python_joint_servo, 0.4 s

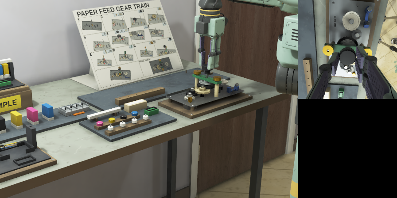R joints 67 109 -63 124 -59 100 150, 564 6 138, 0 0 -100, -100 -8 0, 32. Torso joints 553. Base. Camera -505 1156 570, 72 -61 -34, -64 -77 1
arm.servo_j([1.175, 1.906, -1.101, 2.165, -1.023, 1.743, 2.613])
arm.gripper.move(0.032)
torso.move(0.553)
base.move(0.000, 0.000, 0.000)

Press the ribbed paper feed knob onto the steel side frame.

arm.servo_j([1.176, 1.902, -1.110, 2.173, -1.030, 1.736, 2.614])
arm.gripper.move(0.000)
